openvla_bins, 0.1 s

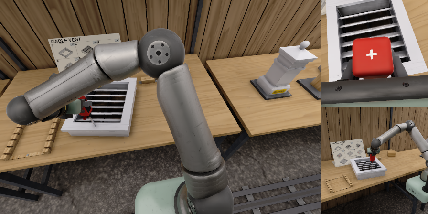R -313 -17 593, 10 -11 99, 99 11 -9, 42. Base. Camera 696, 0 -62 -78

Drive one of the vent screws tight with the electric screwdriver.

128 127 127 128 128 128 73 128 128 128
